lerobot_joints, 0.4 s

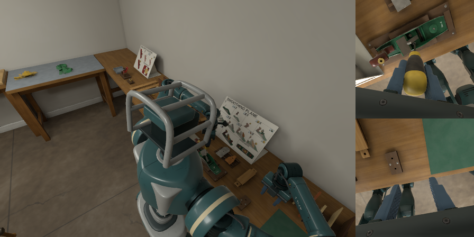R joints 87 67 -80 123 -86 96 -124, 370 -266 1069, -1 1 -100, 1 -100 -1, 50. L joints 109 42 -106 121 -79 81 38, 371 138 1063, 0 1 -100, -62 -79 0, 29. Torso joints 469. Base. Camera -167 -328 1826, 43 63 -65, 83 -56 0
{"right_j1.pos": 87.2, "right_j2.pos": 66.9, "right_j3.pos": -80.2, "right_j4.pos": 123.3, "right_j5.pos": -86.3, "right_j6.pos": 96.3, "right_j7.pos": -124.2, "right_grip.pos": 45, "left_j1.pos": 108.8, "left_j2.pos": 41.5, "left_j3.pos": -105.8, "left_j4.pos": 120.9, "left_j5.pos": -79.4, "left_j6.pos": 80.6, "left_j7.pos": 38.3, "left_grip.pos": 26, "t1.pos": 469.4, "forward.pos": 0.0, "left.pos": 0.0, "turn_left.pos": 0.0}

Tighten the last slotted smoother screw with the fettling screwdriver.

{"right_j1.pos": 87.3, "right_j2.pos": 66.9, "right_j3.pos": -80.1, "right_j4.pos": 123.3, "right_j5.pos": -86.1, "right_j6.pos": 96.4, "right_j7.pos": -124.2, "right_grip.pos": 45, "left_j1.pos": 110.9, "left_j2.pos": 40.6, "left_j3.pos": -108.3, "left_j4.pos": 120.5, "left_j5.pos": -78.4, "left_j6.pos": 79.0, "left_j7.pos": 76.3, "left_grip.pos": 1, "t1.pos": 467.7, "forward.pos": -0.1, "left.pos": 0.0, "turn_left.pos": 0.0}
